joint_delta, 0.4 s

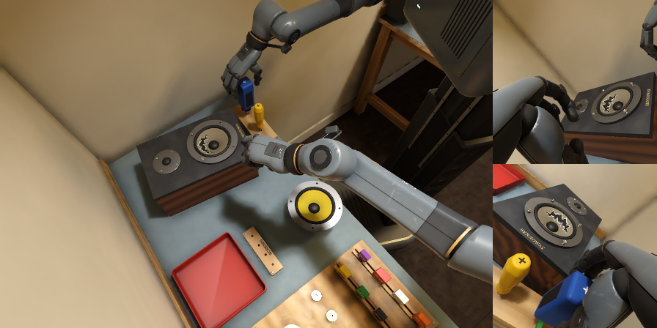R joints -6 34 -18 119 23 -63 10, 494 -231 201, 0 0 -100, 94 33 0, 65, tips 17 6 124, 27 87 125, 6 87 125, -16 88 121. L joints 28 65 -64 122 2 -29 63, 517 77 280, 27 -22 -94, -76 55 -35, 11, tips 18 -27 108, 26 -65 109, 6 -44 74, -13 -41 67. Torso joints 861. Base. Camera 558 442 928, -2 -48 -87, -98 19 -9

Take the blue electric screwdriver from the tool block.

R495493490474490529494499t500499500i500501500m500500500r500500500 L500500500500500500500501t500499500i500500500m500500500r500500500 B500500500
